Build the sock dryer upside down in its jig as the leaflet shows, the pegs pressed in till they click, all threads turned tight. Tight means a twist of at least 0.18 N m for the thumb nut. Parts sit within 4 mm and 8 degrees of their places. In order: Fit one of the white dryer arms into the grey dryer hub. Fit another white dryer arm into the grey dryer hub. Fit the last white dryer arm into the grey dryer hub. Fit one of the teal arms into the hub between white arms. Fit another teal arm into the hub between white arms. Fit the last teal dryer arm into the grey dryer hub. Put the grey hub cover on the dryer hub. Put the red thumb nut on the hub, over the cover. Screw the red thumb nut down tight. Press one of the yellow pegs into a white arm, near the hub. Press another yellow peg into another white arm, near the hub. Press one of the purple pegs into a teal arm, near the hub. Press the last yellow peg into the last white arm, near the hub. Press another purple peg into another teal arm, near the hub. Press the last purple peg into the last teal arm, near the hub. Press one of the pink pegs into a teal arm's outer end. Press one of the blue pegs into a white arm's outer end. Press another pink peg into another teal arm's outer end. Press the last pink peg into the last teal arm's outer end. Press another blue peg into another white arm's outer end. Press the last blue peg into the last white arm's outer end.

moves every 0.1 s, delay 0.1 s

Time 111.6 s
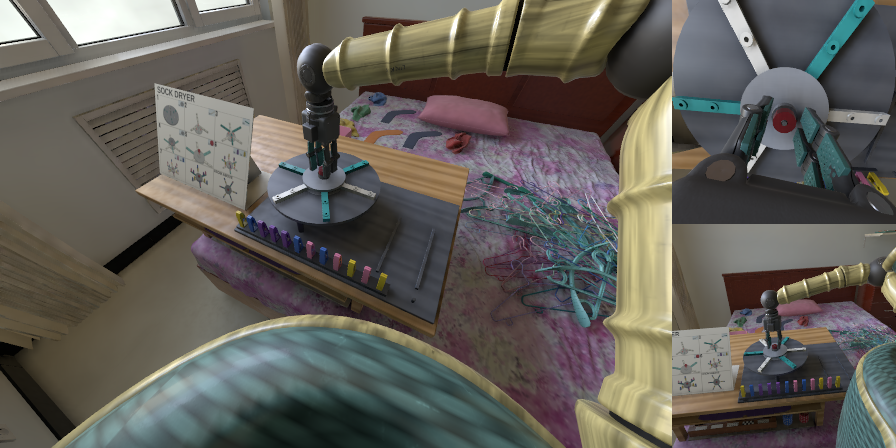C550 R487595386500600500587500451039e588517324

R500500499500471500500
R500500499500493500500
R499500499500514500461
R499499500500523500500
R500500500500525500500e496493498
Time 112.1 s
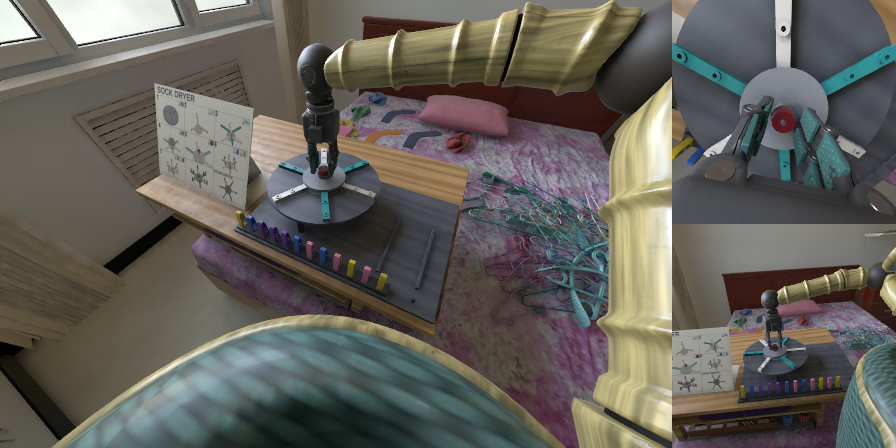C550 R487595385500600500594500467025e589517324

R500500500500525500500
R500500500500524500500
R500500500500524500500
R500500500500524500500
R500500500500524499500
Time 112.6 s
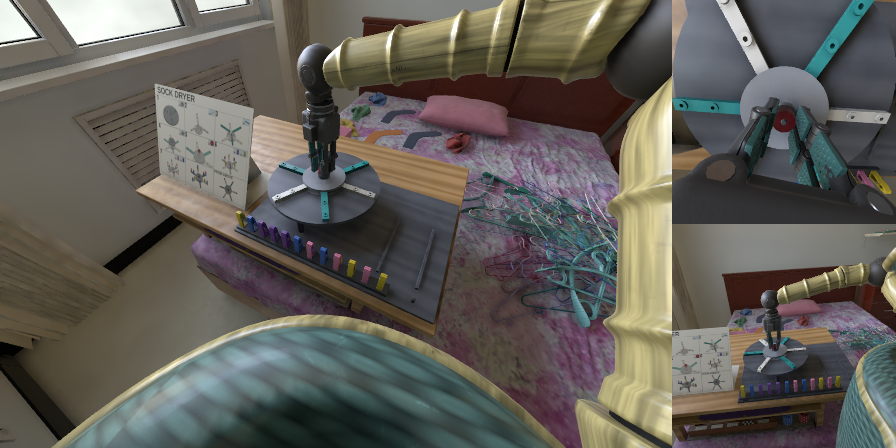C550 R487595386499600500570500428025e586512322

R501500500500525499500
R501500500500525500500
R500500500500524500500
R500500500500524499500
R500500500500524499500
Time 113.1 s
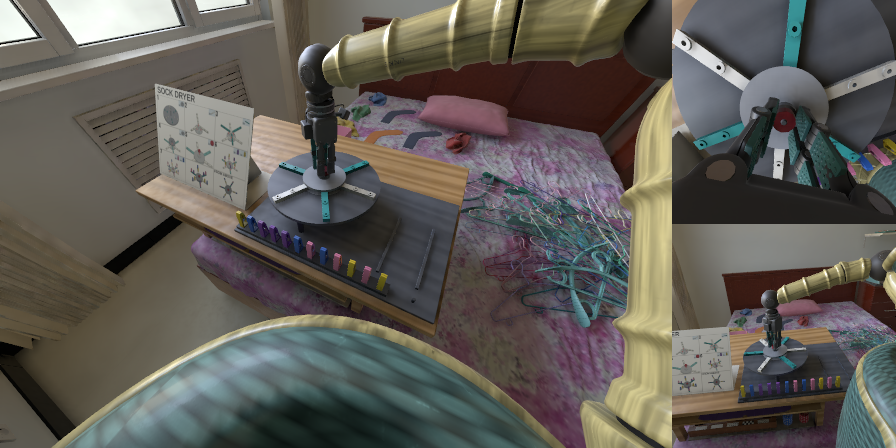C550 R487595385499600500534500406025e584507319

R500500501500524500500
R500501501500522500500
R500501500500514500500
hold
hold
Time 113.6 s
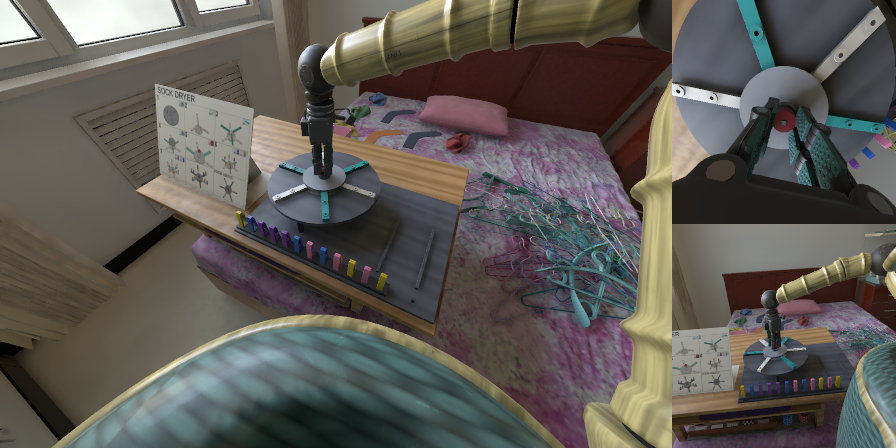C550 R487595386499600500495500400025e580502317

R500500501500487500514
R500500500500473500500
R500500500500464500500
R500500500500458500500
R500500500500455500500e513524511
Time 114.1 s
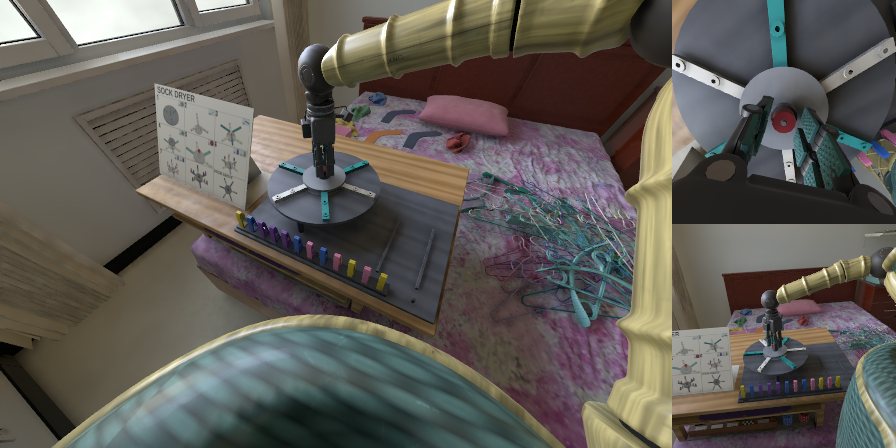C550 R487595386500600500536500407039e584508320

R499500500500455500500
R500500500500455500500
R500500500500457500500
R500500500500462500500
R499500500500471500500
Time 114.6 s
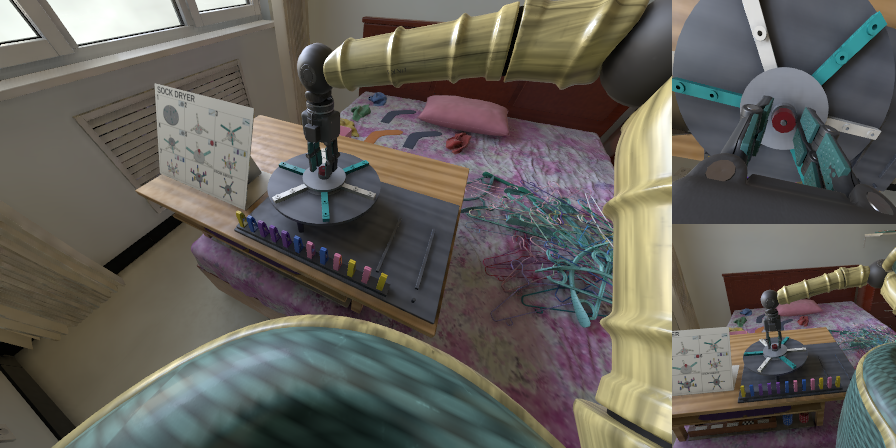C550 R488595386500600500593500464039e589519324

R499500499500492500500
R499500499500513500461
R500500500500523500500
R500500500500525500500
R500500500500525500500
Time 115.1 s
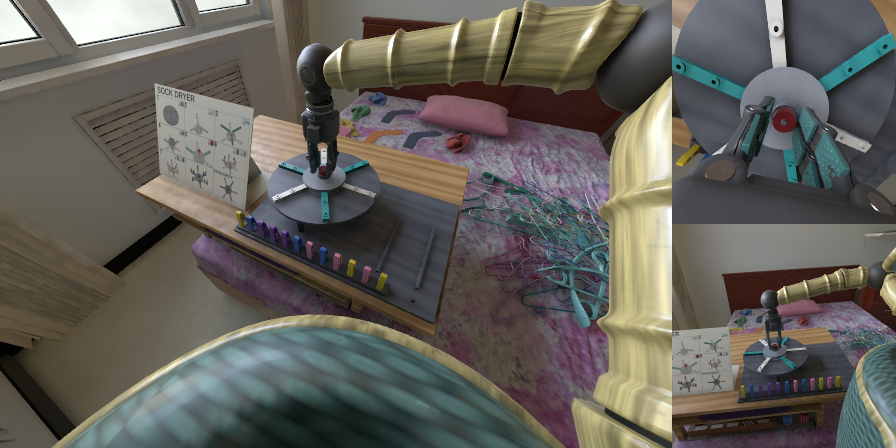C550 R487595386500600500593500462027e589518324

R500500500500525500500
R501500500500525500500e496492497
R501500500500524500500
R501500500500524499500
R500500500500524499500
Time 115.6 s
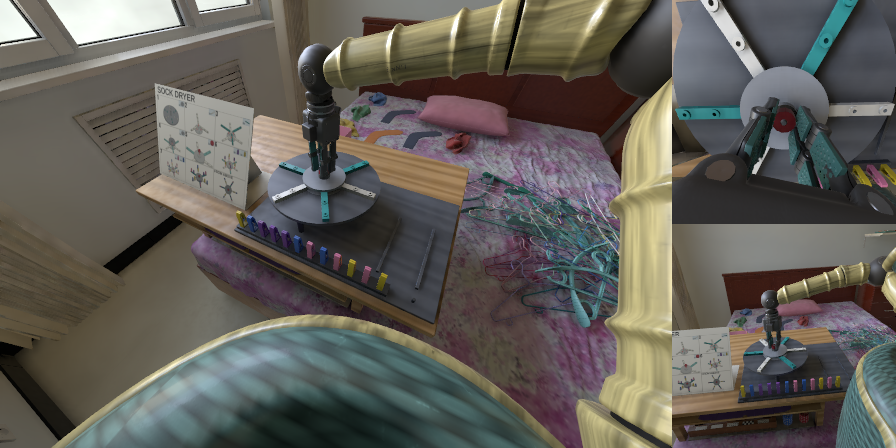C550 R487595385499600500563500422025e586511321

R500500500500518500500
R500500500500512500500
R501500500500509500500
R501500500500509499500
R500500500500499500500
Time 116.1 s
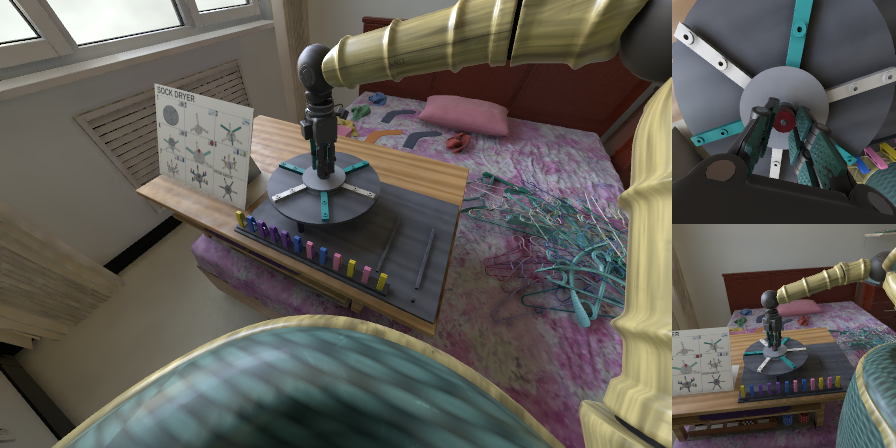C550 R487595385499600500541500409025e584509320

hold
hold
hold
hold
R500500500500505500500
R500500500500510500500
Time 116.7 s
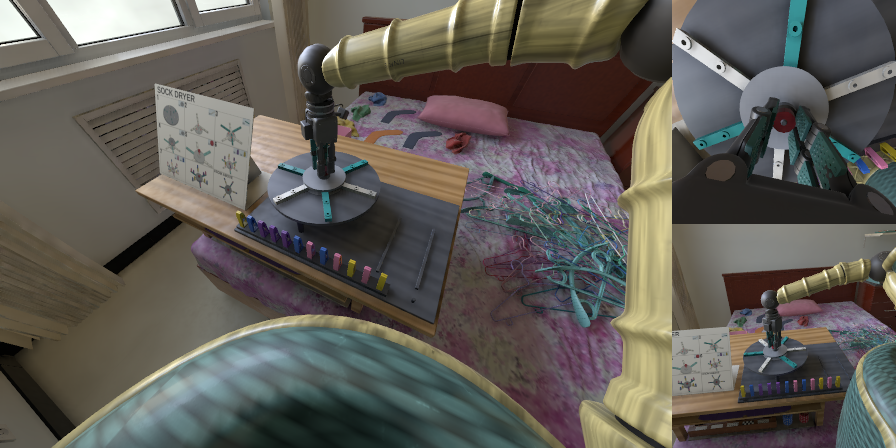C550 R487595386500600500541500409025e584508320

R500500500500511500500
R500500500500510500500
hold
hold
R500500500500502500514
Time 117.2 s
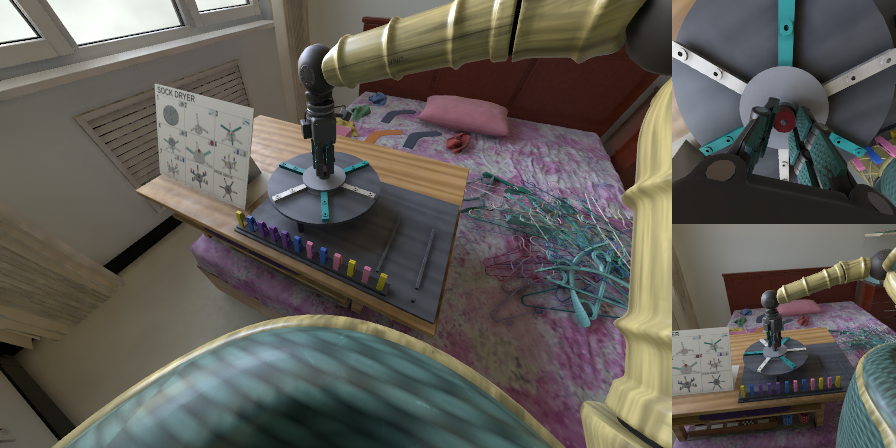C550 R487595385499600500529500404025e583507319

hold
hold
hold
R500498500
R500490499
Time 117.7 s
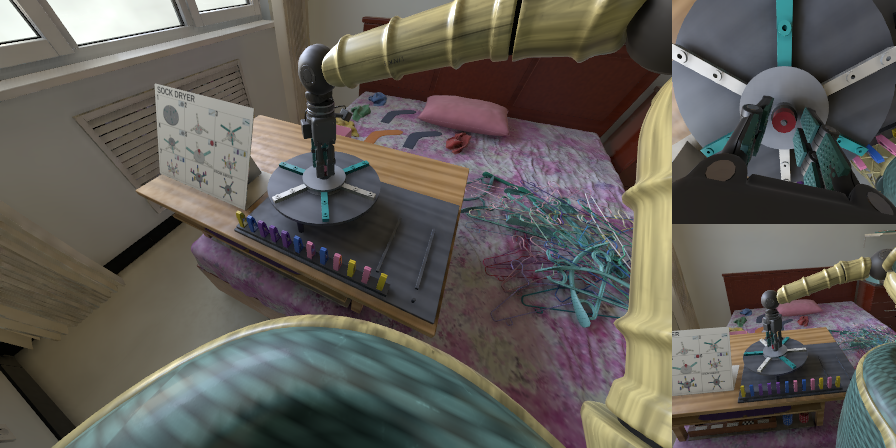C550 R487595385499600500527500404039e583506319

R501481496500499500500
R507481484500496500500
R513486470500493500500
R521491456500489500500
R525496446500485500482
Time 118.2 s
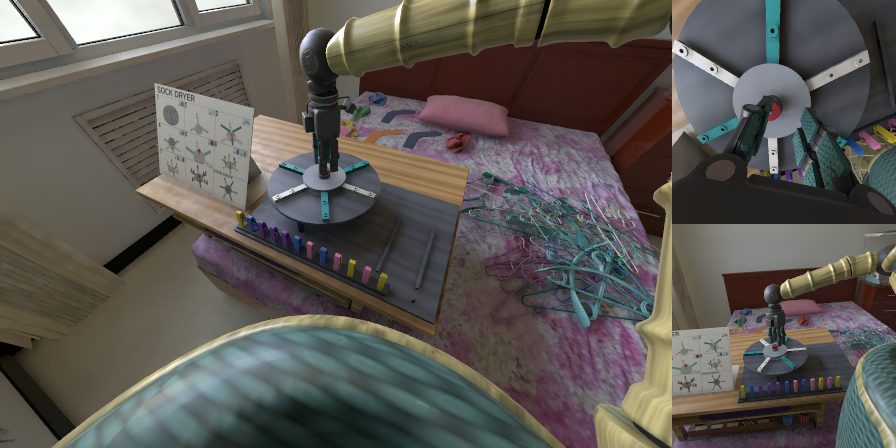C550 R490588379499600500533500405039e588502314

R527501441500483500500e544496474
R527504441499481500500
R527506441499480500500
R527508441499480500500
R527510441499480499500
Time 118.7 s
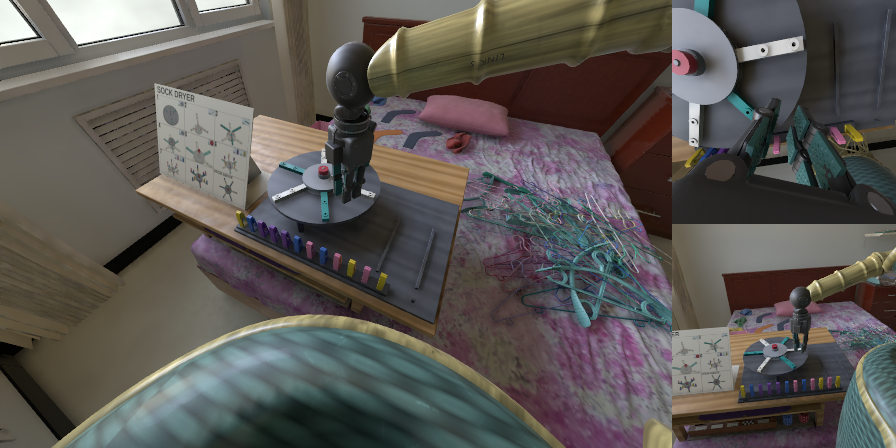C550 R505588348499600501561502421021e611499300

R526513443499481499500e537510478
R525516444499482500500
R524519448499484500500
R519521457499487500500
R513522469498491500500
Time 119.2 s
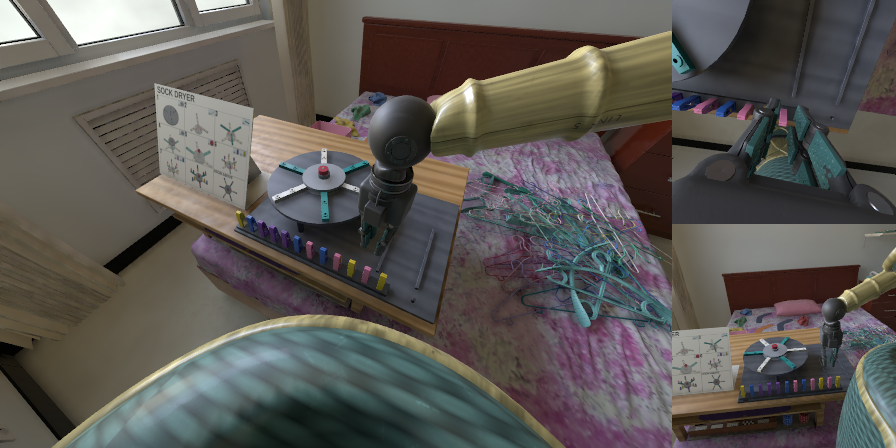C550 R519596318499600502584501446021e630503287

R508519482498495500500
R504514492499497499500
R501507497
R499502499500499500500
hold
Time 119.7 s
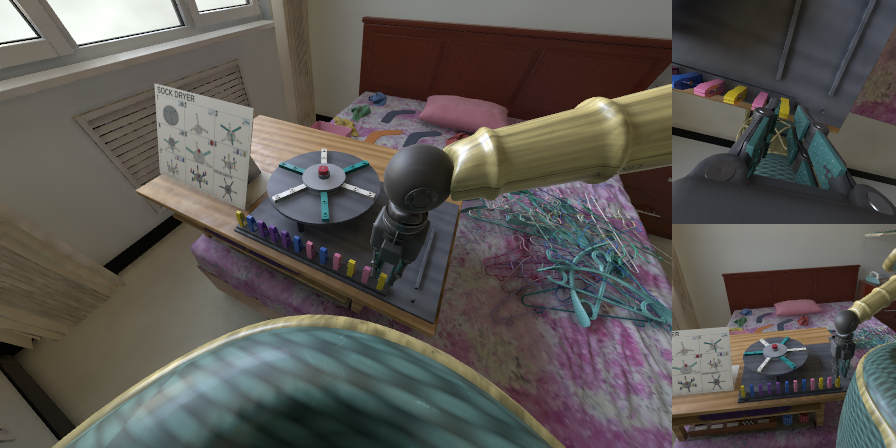C550 R523605308500600500589500455021e634507286

R500500500
hold
hold
hold
R499501501
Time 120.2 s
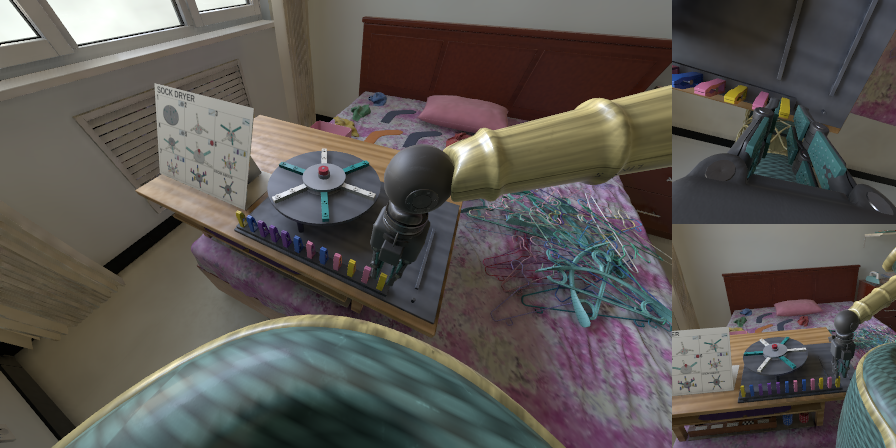C550 R523605308499600500589501455021e634507286

hold
hold
hold
R501507499e500505504
R501515500e499508508
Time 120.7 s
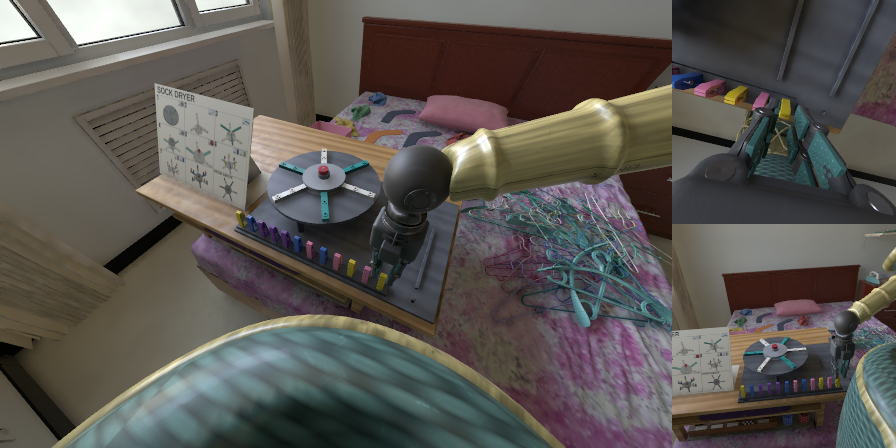C550 R523605309499600501589501455021e634507286

R500520500e497508511
R499520500e496508511
R500516500500501499500e497507510
R500512500
R500506500500500500500
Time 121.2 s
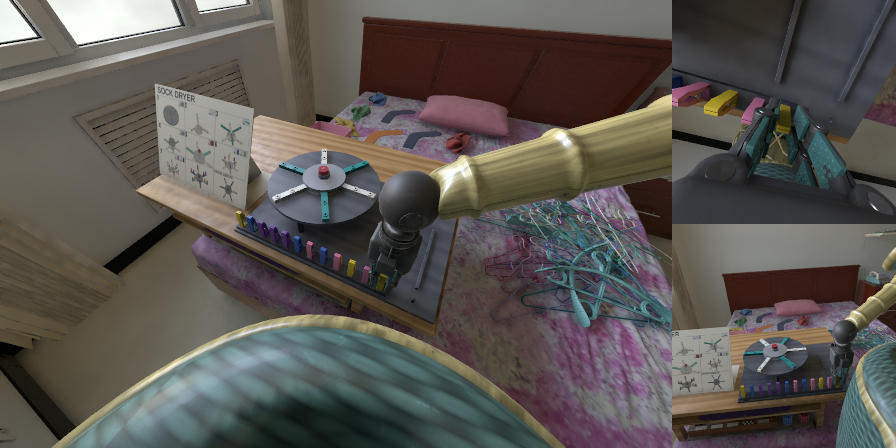C550 R523616309500600500589500454021e632512292

hold
hold
R499500500500500500479
R499500500
hold
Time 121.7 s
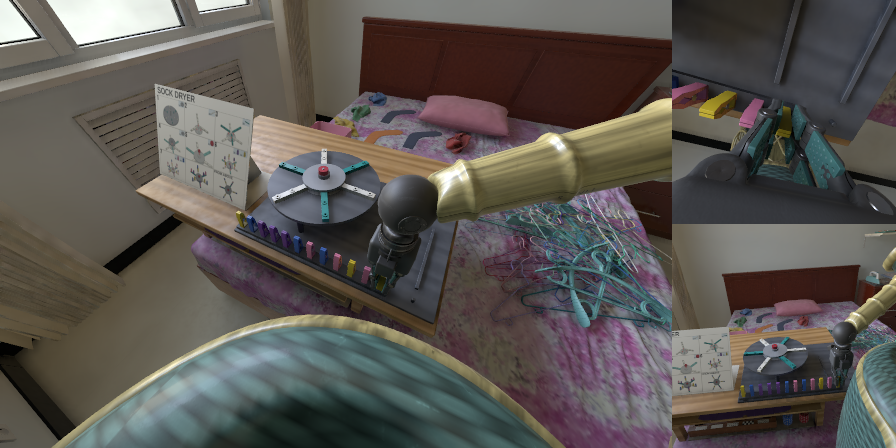C550 R523617309500600500589500455013e633512292

hold
hold
hold
R500490500500499500500
R499479503500496500500
R498469512500488500500
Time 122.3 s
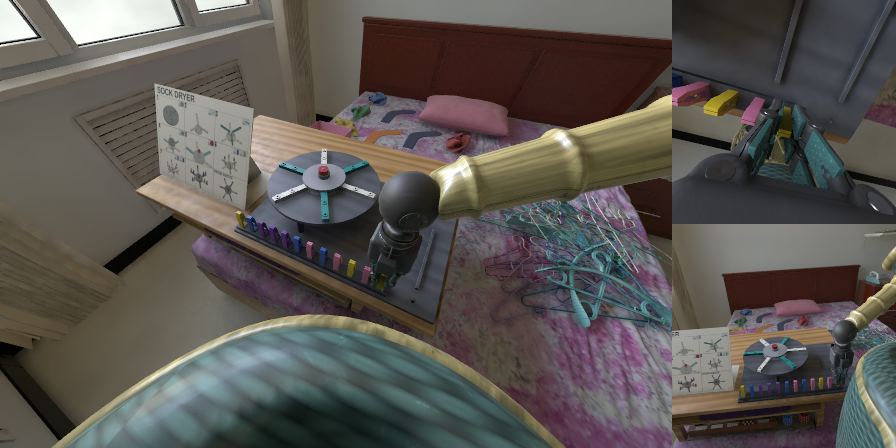C550 R523612309500600500590500457013e633510290

R496464524500479500500
R493465539500470500500e500508507
R491469550500463500500e496516518
R490475556500459500500e492520524
R490480556501458500500e488520526
